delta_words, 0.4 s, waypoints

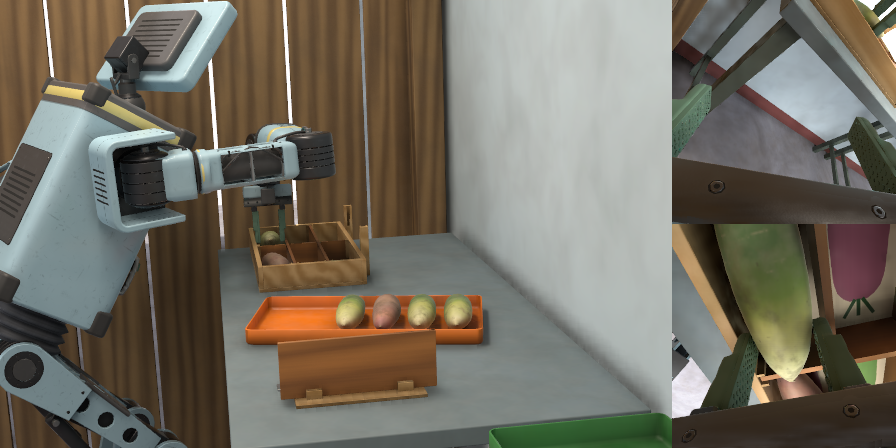R -177 520 2311, 2 98 -18, 99 0 12, 45. L -535 591 2451, 96 27 -10, 7 -56 -83, 110. Base. Camera 585, -1 21 98, 100 5 0

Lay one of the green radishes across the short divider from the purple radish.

R right 16 up 44 near 46 tipaway 1 cw 1 tipright 1 close 3 L right 0 B500500500
